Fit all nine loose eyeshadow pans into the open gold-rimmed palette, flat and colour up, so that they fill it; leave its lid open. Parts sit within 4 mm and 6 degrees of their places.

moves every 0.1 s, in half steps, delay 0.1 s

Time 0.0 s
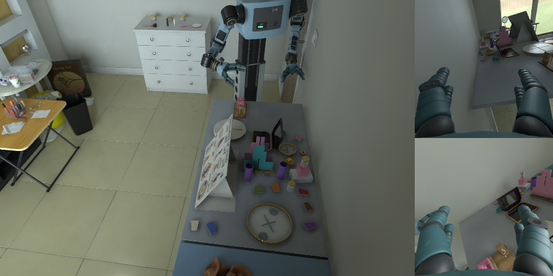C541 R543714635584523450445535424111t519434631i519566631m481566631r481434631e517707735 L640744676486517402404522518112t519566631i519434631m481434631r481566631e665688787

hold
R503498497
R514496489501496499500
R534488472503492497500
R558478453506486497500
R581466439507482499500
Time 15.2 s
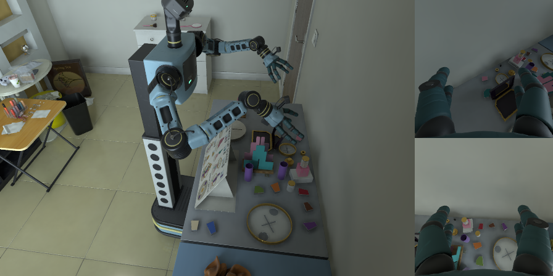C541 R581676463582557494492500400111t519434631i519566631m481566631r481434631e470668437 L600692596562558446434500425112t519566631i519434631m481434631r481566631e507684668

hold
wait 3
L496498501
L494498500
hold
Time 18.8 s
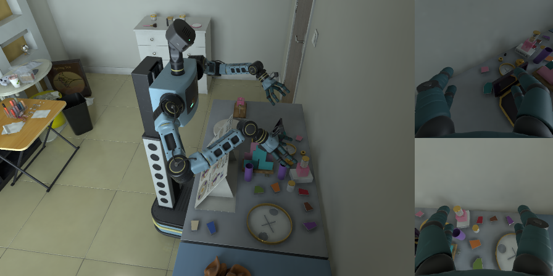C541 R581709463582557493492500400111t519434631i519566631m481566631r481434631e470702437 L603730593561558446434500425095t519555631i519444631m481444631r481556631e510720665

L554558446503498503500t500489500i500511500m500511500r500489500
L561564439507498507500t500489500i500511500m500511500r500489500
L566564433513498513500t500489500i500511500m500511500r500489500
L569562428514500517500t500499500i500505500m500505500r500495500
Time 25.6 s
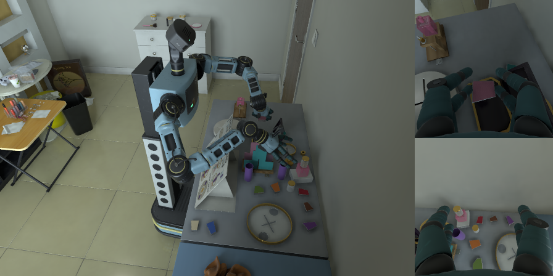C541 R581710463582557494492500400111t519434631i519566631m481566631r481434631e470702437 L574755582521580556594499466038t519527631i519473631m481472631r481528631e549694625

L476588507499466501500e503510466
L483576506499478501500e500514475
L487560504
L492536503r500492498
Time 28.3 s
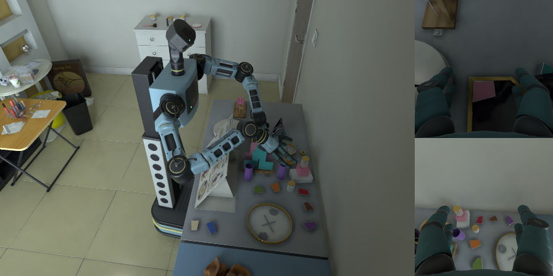C541 R581710463582557494492500400111t519434631i519566631m481566631r481434631e470702437 L571776583511581558599499483109t519562631i519437631m481439632r481563631e549700619

hold
L497496503m500497499
L497492503
L500478503500506500500m500497498
L500464503501514501500
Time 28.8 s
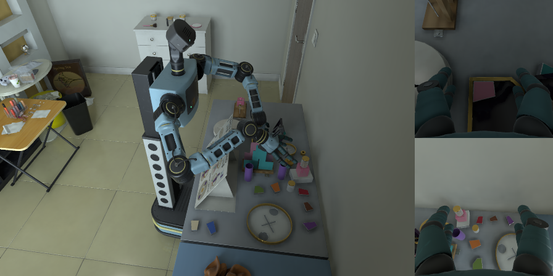C541 R581710463582557494492500400111t519434631i519566631m481566631r481434631e470702437 L571774584512581558598499481110t519563631i519437631m481437631r481563631e549699620

L503448503501524501500m500497498
L503438503503532500500m500499500
L504428501501538499500m500501501e507440518
L506426503501542499500e506432520
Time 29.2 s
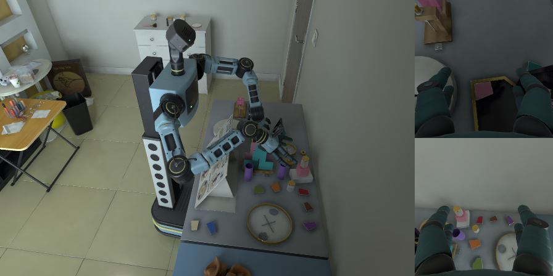C541 R581709463582557494492500400111t519434631i519566631m481566631r481434631e470702437 L572762583524580555592499461110t519563631i519437631m481436631r481563631e550692624

L510426504504542499500e503434520
L516432504504544499500
L525438503504544499500
L534444503503544500500
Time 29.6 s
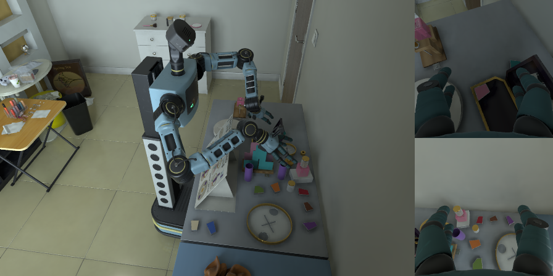C541 R581710463582557494492500400111t519434631i519566631m481566631r481434631e470702437 L575752584538579549580499440110t519563631i519437631m481437631r481563631e550681628

L544454501501544499500
L549462501503544497500
L554472500503546497500
L555480499503544497500
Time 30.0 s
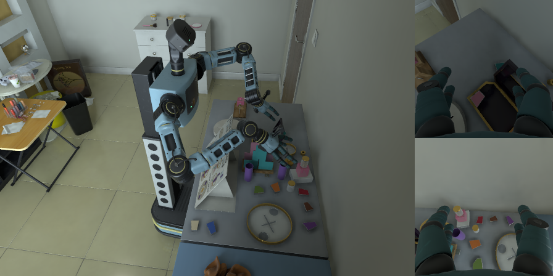C541 R581710463582557494492500400111t519434631i519566631m481566631r481434631e470702437 L584744583550578537560500420110t519563631i519437631m481437631r481563631e548676634

L557486500500544497500e487496535
L557490500500544497500e487504535
L557492500500546497500e486502537
L557496500500546497500
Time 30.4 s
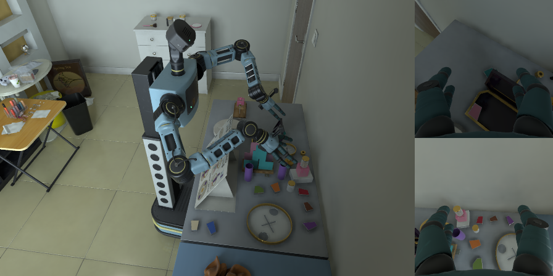C541 R581709463582557494492500400111t519434631i519566631m481566631r481434631e470702437 L595742582560577523535500406110t519563631i519437631m481437631r481563631e546675641

L555500499499546496500
L557504497499546496500
L557506497499546496500
L555510499500544497500
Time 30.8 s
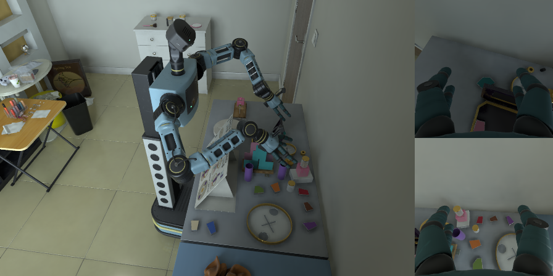C541 R581710463582557494492500400111t519434631i519566631m481566631r481434631e470702437 L607743581565576502503500400110t519563631i519437631m481437631r481563631e543676646

L555512499499544496500
L555516496499544496500
L555520496499546496500
L554524497499546499500
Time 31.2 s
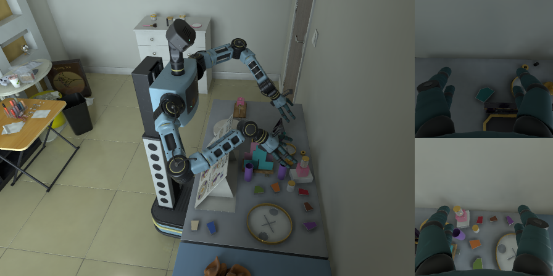C541 R581709463582557494492500400111t519434631i519566631m481566631r481434631e470702437 L618746580564575484475501403110t519563631i519437631m481437631r481563631e542677648

L552530499499546499500e507504487
L551534497497546497500
L545542497497544497500
L537550497497544497500
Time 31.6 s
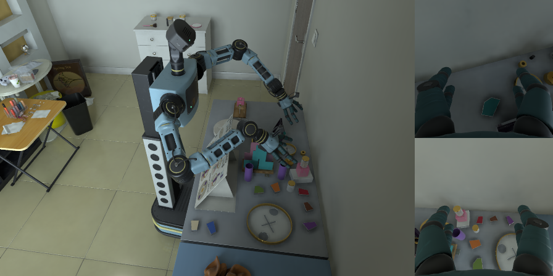C541 R581710463582557494492500400111t519434631i519566631m481566631r481434631e470702437 L626752579559574468451500413110t519563631i519437631m481437631r481563631e544679646

L523560497497544497500
L510568499496544496500
L497570500497540497500
L489566503497534497500
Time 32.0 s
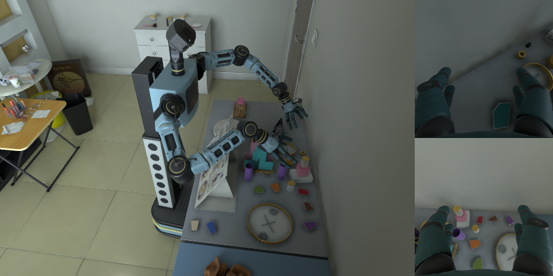C541 R581710463582557494492500400111t519434631i519566631m481566631r481434631e470702437 L629765578547573451428500431110t519563631i519437631m481437631r481563631e545690643

L484556501497528497500
L484546501497522497500
L489528500499514499500
hold
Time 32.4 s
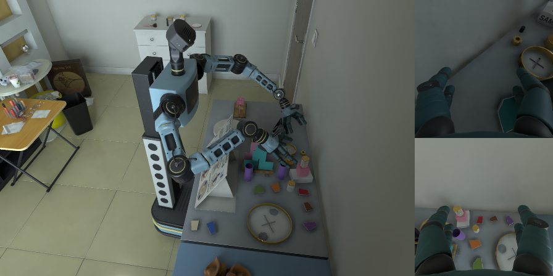C541 R581709463582557494492500400111t519434631i519566631m481566631r481434631e470702437 L627772578542572444420500440110t519563631i519437631m481437631r481563631e543700642

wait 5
L499498499
hold
hold
hold
L500508500
L503520500500502500500
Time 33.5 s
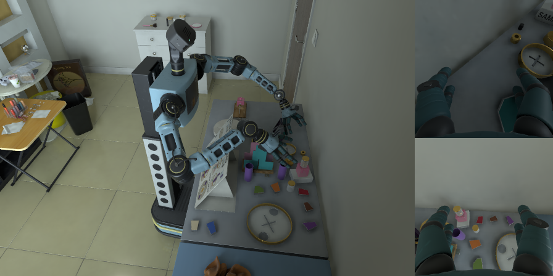C541 R581710463582557494492500400111t519434631i519566631m481566631r481434631e470702437 L627773578541572444419500441110t519563631i519437631m481437631r481563631e543701642

L501522499
L499518501
L494508508
L490502518
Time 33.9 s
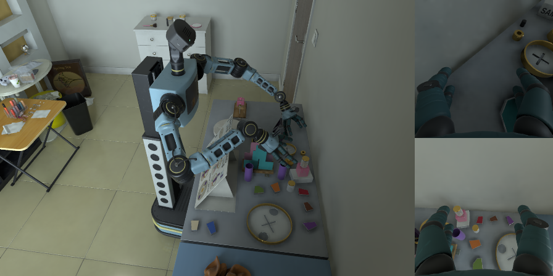C541 R581710463582557494492500400111t519434631i519566631m481566631r481434631e470702437 L627777578541572444419500442110t519563631i519437631m481437631r481563631e543704640

L489498525
L489498528
L487498527
L489498525
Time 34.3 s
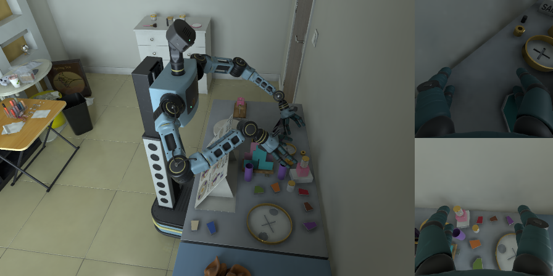C541 R581709463582557494492500400111t519434631i519566631m481566631r481434631e470702437 L626777582541572444419500441110t519563631i519437631m481437631r481563631e541703644

L489498525
L489498525
L487498527
L489498528
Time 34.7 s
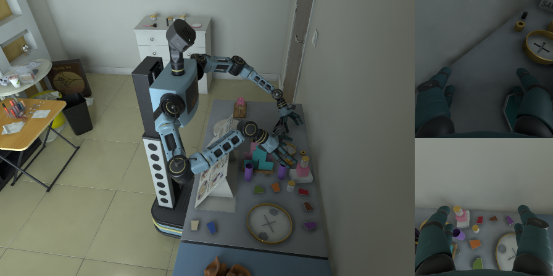C541 R581710463582557494492500400111t519434631i519566631m481566631r481434631e470702437 L624777587541572444419500441110t519563631i519437631m481437631r481563631e539703648

L487500527
L490500527
L489498525
L489498525
